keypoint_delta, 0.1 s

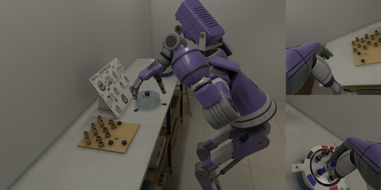R 172 524 1824, -1 100 5, -93 -3 37, 10, tips 15 33 124, 23 58 125, 6 58 125, -10 43 55. L -1 391 786, 0 100 0, 99 0 11, 96, tips 15 12 123, 21 -106 124, 4 -106 125, -13 -107 122. Base. Camera 731, -3 45 89, 100 7 0

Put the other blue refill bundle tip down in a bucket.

R500526500490500504509500496t501512497i499493498m500496498r500500500 L500500500 B500500500
